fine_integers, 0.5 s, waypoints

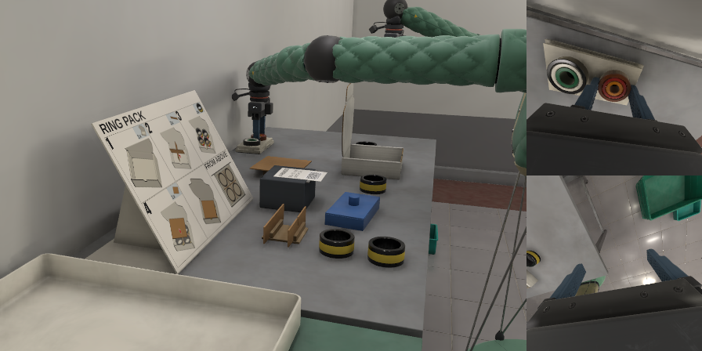R 626 -553 249, 0 0 -100, 0 -100 0, 110. L 970 -106 36, 0 0 -100, 14 -99 0, 52. Base. Camera 200 1559 457, 39 -87 -29, -91 -41 1
62559,-55305,24876,-31403,-10,39,11000,97019,-10589,3579,-31332,-2249,-28,5226,0,0,0

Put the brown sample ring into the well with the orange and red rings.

62600,-55367,24820,-31410,-13,43,11000,97012,-10575,3498,-31350,-2242,23,6726,4,-56,-1
